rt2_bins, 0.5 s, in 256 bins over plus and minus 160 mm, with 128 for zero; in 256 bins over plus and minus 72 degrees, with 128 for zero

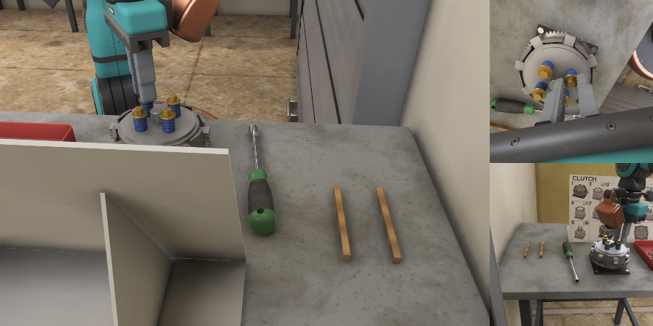R 540 166 116, 0 0 -100, -89 -46 0, 17. Camera 1064 285 391, -79 2 -61, 3 100 0

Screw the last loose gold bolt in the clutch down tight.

0 128 128 127 128 128 139 255
